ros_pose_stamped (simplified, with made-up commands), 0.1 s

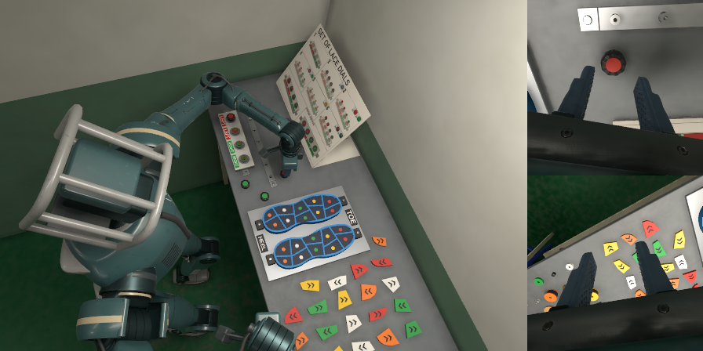R 350 -270 311, 0 0 -100, 0 100 0, 44. L 452 300 55, 0 2 -100, 0 100 2, 44. Base. Camera 317 -295 1156, 4 45 -89, 100 -4 3
right_pose: {position: {x: 0.3503, y: -0.2698, z: 0.3110}, orientation: {x: 0.000, y: 1.000, z: 0.001, w: 0.001}}
right_gripper: {position: 0.0441}
left_pose: {position: {x: 0.4515, y: 0.3005, z: 0.0552}, orientation: {x: 0.001, y: 1.000, z: 0.008, w: 0.002}}
left_gripper: {position: 0.0443}
base: {forward: 0.0000, left: 0.0000, turn_left: 0.000}

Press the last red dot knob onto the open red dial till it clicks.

right_pose: {position: {x: 0.3502, y: -0.2699, z: 0.3106}, orientation: {x: 0.001, y: 1.000, z: 0.000, w: 0.001}}
left_pose: {position: {x: 0.4512, y: 0.3006, z: 0.0552}, orientation: {x: 0.001, y: 1.000, z: 0.008, w: 0.002}}
base: {forward: 0.0000, left: -0.0001, turn_left: 0.000}
